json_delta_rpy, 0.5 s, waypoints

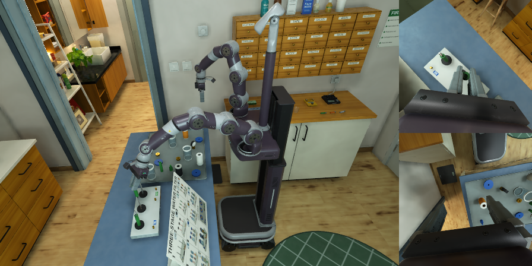R 300 -369 301, 0 0 -100, 0 100 0, 94. L 675 377 216, 42 33 -85, 61 -79 0, 17. Base. Camera 308 1186 1111, 2 -81 -59, -100 2 -6

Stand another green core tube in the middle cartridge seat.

{"right": {"position": {"x": 0.1, "y": -0.1, "z": -0.1}}, "left": {"position": {"x": 0.2, "y": 1.5, "z": -50.3}, "grip": 0.11}, "base": {"forward": 0.1, "left": 0.0, "turn_left": 0.0}}
